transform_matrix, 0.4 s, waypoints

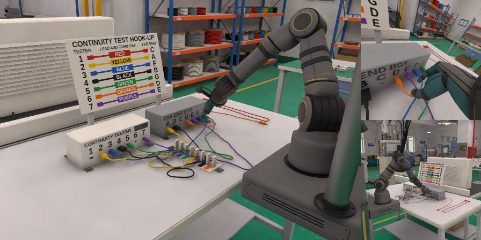R 525 -73 71, 39 20 -90, 46 -89 0, 10, tips 13 23 105, 13 56 105, 5 36 62. Base. Camera -205 863 525, 63 -69 -37, -73 -68 3
matrix: 0.799 0.456 0.392 0.525 0.409 -0.890 0.201 -0.073 0.441 0.000 -0.898 0.071; gripper: 0.010; thumb: 0.013 0.023 0.105; index: 0.013 0.056 0.105; middle: 0.005 0.036 0.062
base: 0.000 0.000 0.000

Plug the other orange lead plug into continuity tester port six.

matrix: 0.413 0.889 0.199 0.497 0.800 -0.458 0.386 -0.096 0.434 -0.001 -0.901 0.069; gripper: 0.011; middle: 0.006 0.036 0.060
